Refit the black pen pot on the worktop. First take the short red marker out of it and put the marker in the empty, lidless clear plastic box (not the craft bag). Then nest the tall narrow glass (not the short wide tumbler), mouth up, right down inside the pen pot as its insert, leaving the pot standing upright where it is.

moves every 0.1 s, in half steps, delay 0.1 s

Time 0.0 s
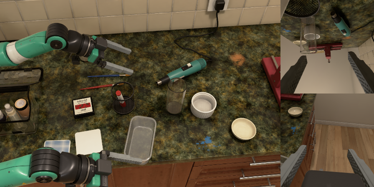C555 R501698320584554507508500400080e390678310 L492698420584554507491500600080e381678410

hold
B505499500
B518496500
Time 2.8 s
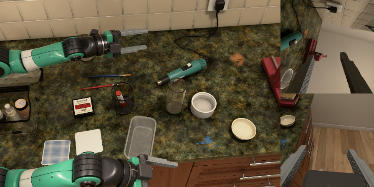C555 R525698317584554507509500400080e414678308 L504694443592516535505404529050e388682407

L457494486602518511500
L456496476601520513500
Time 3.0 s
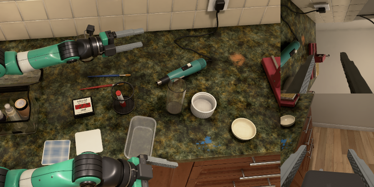C555 R525698317584554507509500400080e414678308 L501693443594508534509400501050e384682406

L456502465601520513500
L455508455600522512500
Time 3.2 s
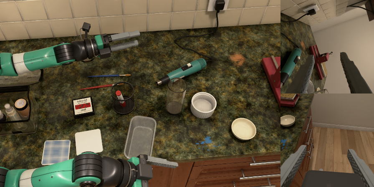C555 R525698317584554507509500400080e414678308 L498693442595504532511403479050e381683405

L453514442601524510500
L449520433599526509500
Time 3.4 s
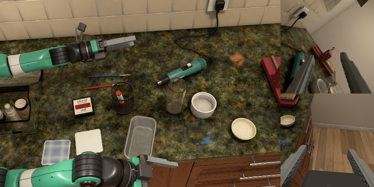C555 R525698317584554507509500400080e414678308 L494693439597498525512416446050e377683404

L446526422600528508500
L442534413598532507500
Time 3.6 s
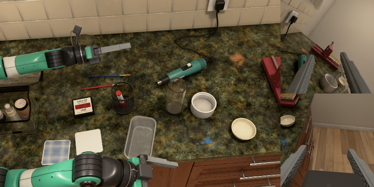C555 R525698317584554507508500400080e414678308 L490695434598495517510435425050e374682402

L438540403598534507500
L434546396595536505500
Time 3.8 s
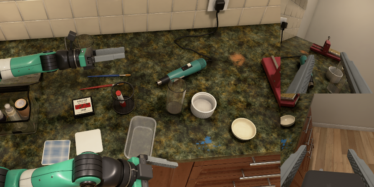C555 R525698317584554507508500400080e414678308 L485697427599493508504458409050e370682401

L431548392590538502500
L431548397582538499500
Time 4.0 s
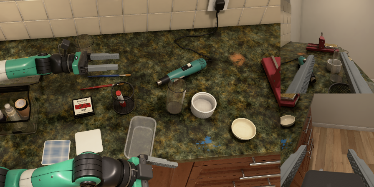C555 R525698317584554507508500400080e414678308 L480700419600494497496483401050e367681399

L443540415564532498500
L456530437545524499500
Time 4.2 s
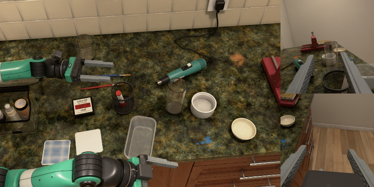C555 R525698317584554507508500400080e414678308 L474704411599497485485507401050e364680397

L475518464
L488508481512508500500
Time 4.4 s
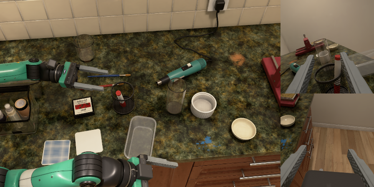C555 R525698317584554507508500400080e414678308 L470707405597499477478522405050e362680395

hold
hold
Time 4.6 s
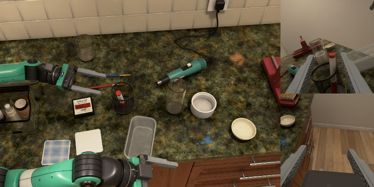C555 R525698317584554507508500400080e414678308 L469708403597500475476526406050e361679395

L500500500
hold
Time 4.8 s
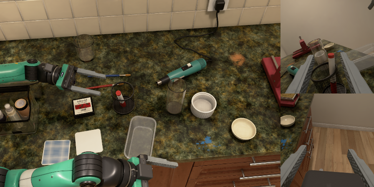C555 R525698317584554507508500400080e414678308 L469708403597500474475527407050e361679395

L502500501
L507504500
L515510497
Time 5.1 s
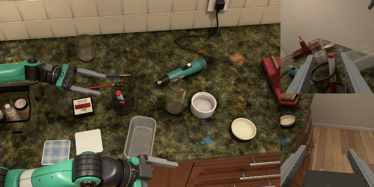C555 R525698317584554507508500400080e414678308 L469708403597500474475527407050e361680395

L532518493
L546528490
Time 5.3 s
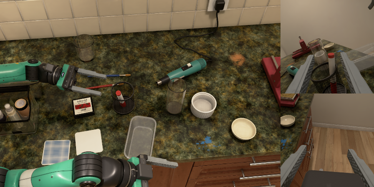C555 R525698317584554507508500400080e414678308 L470708403597500474475527407050e362680395

L557534485
L563536484
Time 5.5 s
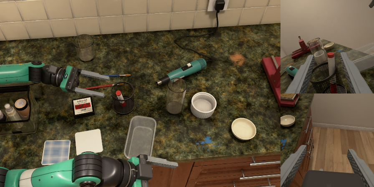C555 R525698317584554507508500400080e414678308 L473710402597500474475527407050e364681398

L560530482
L551524484
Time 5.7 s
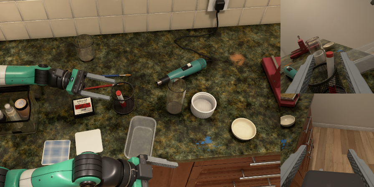C555 R525698317584554507508500400080e414678308 L476712401597499474475527407050e369682401

L538516487
L527510490
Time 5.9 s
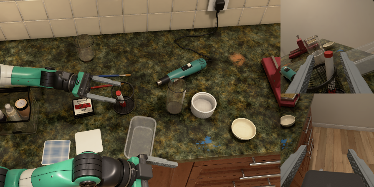C555 R525698317584554507508500400080e414678308 L482715400597499474475527407050e373682403

hold
L505502499502500501500
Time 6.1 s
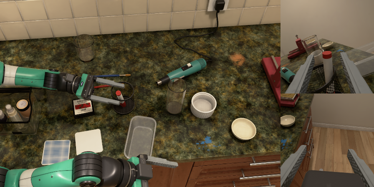C555 R525698317584554507508500400080e414678308 L485716399597500474475527407050e376682404

hold
hold
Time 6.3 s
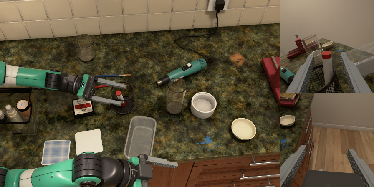C555 R525698317584554507508500400080e414678308 L485716399597500474475527407050e376683404

hold
L500500500500500500460
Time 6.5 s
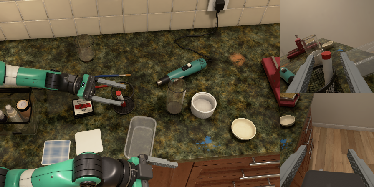C555 R525698317584554507508500400080e414678308 L485716398597500474475527407050e376683404

L500500500500500500460
L500500500500500500460
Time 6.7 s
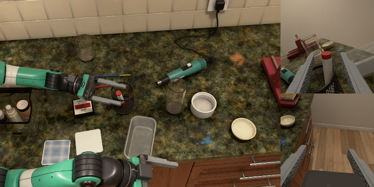C555 R525698317584554507508500400080e414678308 L485716398597500474475527407050e376682404

L500500500500500500460
hold
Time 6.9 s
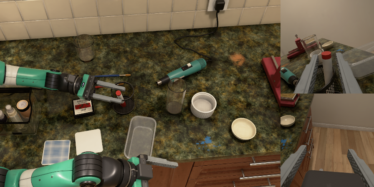C555 R525698317584554507508500400080e414678308 L485716398597500474475527407026e376682404

hold
L501494498
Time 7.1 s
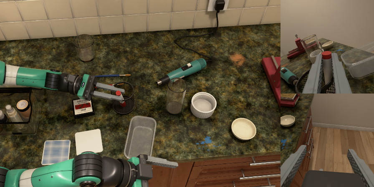C555 R525698317584554507508500400080e414678308 L485716398597500474475527407016e376682404

L501484498
L499464497500502500500
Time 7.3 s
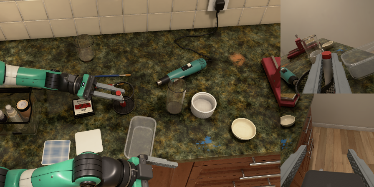C555 R525698317584554507508500400080e414678308 L485716398597500474475527407016e376682404

L499440497
L501416498
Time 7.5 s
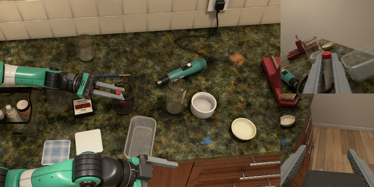C555 R525698317584554507508500400080e414678308 L485713398596500474474527407016e375682404

L500398500
L502394497501502498500
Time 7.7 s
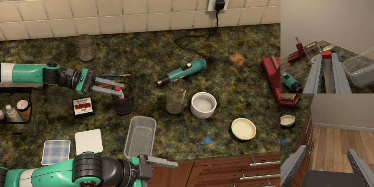C555 R525698317584554507509500400080e414678308 L485709398596501473474527407016e372682403

L507398488503506499500
L516420465507516500500
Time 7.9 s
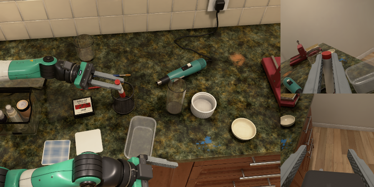C555 R525698317584554507509500400080e414678308 L486700398596501473474527408016e369682402

L529450436515528502500
L537484406524542507500
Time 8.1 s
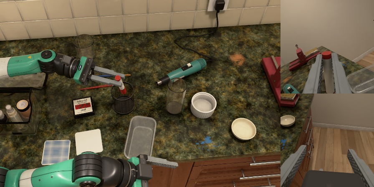C555 R525698317584554507508500400080e414678308 L487692395595501468469530410016e369682402

L543512384534554513500
L543536372542560520500
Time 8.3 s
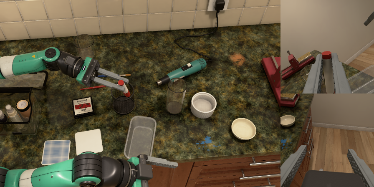C555 R525698317584554507508500400080e414678308 L490690387591505458459535416016e372682403

L539554370549564527500
L534570379555564532500
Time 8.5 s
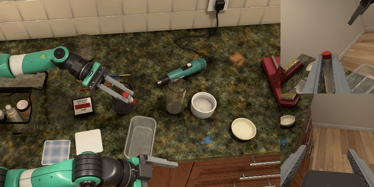C555 R525698317584554507508500400080e414678308 L494693376582515445444542428016e380683405

L530582394561560538500
L523590414568556542500
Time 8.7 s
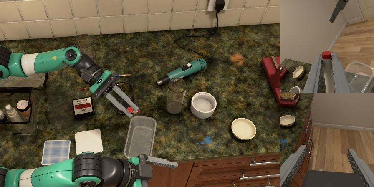C555 R525698317584554507508500400080e414678308 L496698366569530435429546446016e390682405

L516590433573550545500
L509578454573544545500
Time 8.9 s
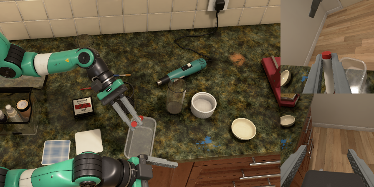C555 R525698317584554507508500400080e414678308 L498706359554550432417545467016e401680405

L503560472572538543500
L496538486564530537500
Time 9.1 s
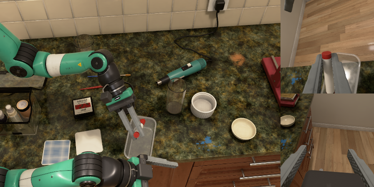C555 R525698317584554507508500400080e414678308 L499712355539569439409540486016e413675402

L496520495551520528500
L496508500534512518500
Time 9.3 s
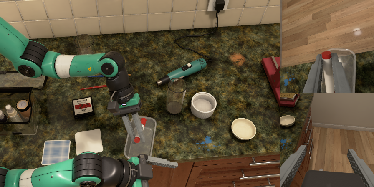C555 R525698317584554507508500400080e414678308 L499715354529579447406533498016e422670398

hold
hold
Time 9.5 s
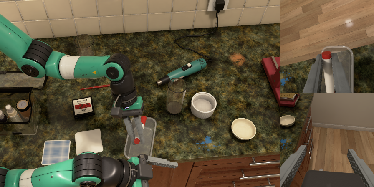C555 R525698317584554507508500400080e414678308 L498716354522587457404527506016e426666395

hold
hold
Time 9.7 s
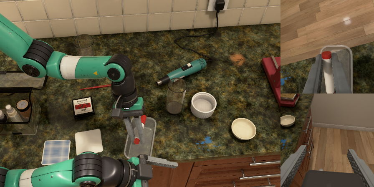C555 R525698317584554507508500400080e414678308 L498716354521588458404526507016e427665394

L500508500
L500518500
L500538500
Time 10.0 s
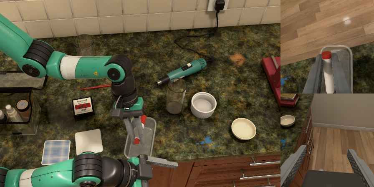C555 R525698317584554507508500400080e414678308 L498716354521588458404526507016e427665394

L500556500
L500568500
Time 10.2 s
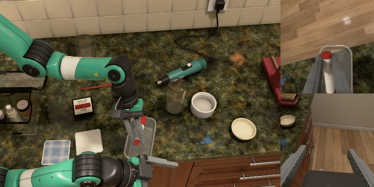C555 R525698317584554507508500400080e414678308 L498719354520588458404526507016e427665394

L500572500
L500566500
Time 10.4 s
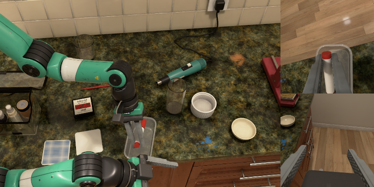C555 R525698317584554507508500400080e414678308 L498724354520588458404526507016e427665394

L499554502
L499538502
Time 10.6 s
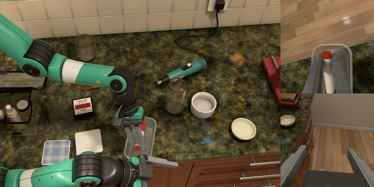C555 R525698317584554507508500400080e414678308 L498730354520588458404526507016e428665394

L499526502
hold
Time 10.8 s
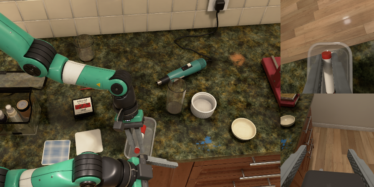C555 R525698317584554507508500400080e414678308 L498733354520588458404526507016e429664394

hold
hold
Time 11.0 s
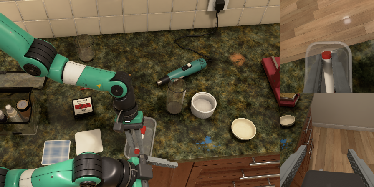C555 R525698317584554507508500400080e414678308 L498735355521588458404526507016e429664394

hold
L500500500500500500511
hold
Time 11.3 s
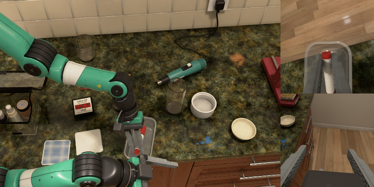C555 R525698317584554507508500400080e414678308 L498735355521588458404526507016e429664394

hold
hold
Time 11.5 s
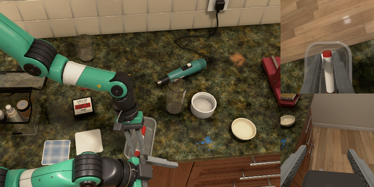C555 R525698317584554507508500400080e414678308 L498735355521588458404526507021e429664394

L500498500
L500486500
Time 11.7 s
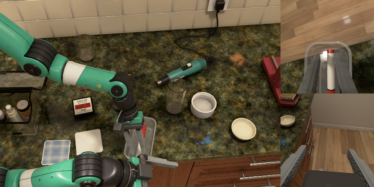C555 R525698317584554507508500400080e414678308 L498735355521588458404526507027e429664394

L501470498
L500444500
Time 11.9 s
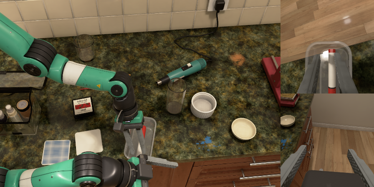C555 R525698317584554507508500400080e414678308 L498734355521588458404526507027e429664394

L500424500
L500424500
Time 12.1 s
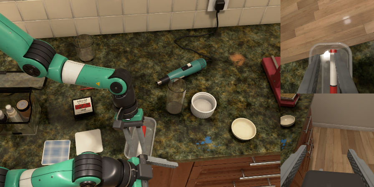C555 R525698317584554507509500400080e414678308 L498731354521588458404526507027e428665394

L500438500
L498462499
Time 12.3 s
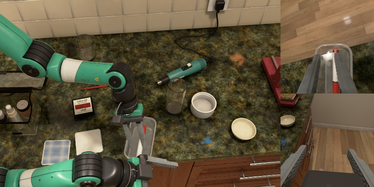C555 R525698317584554507509500400080e414678308 L498724355521588458404526507027e427666394

hold
L500492500
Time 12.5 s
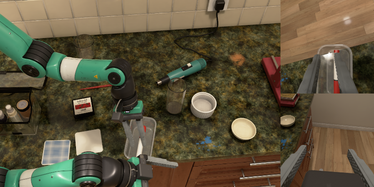C555 R525698317584554507509500400080e414678308 L498720354521588458404526507027e427666394

hold
hold
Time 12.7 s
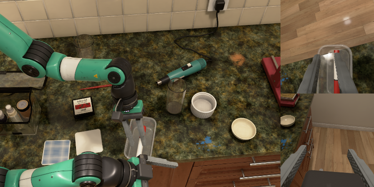C555 R525698317584554507508500400080e414678308 L498720354521588458404526507027e427666394

hold
L506498510497492501540
L515494523493480500540
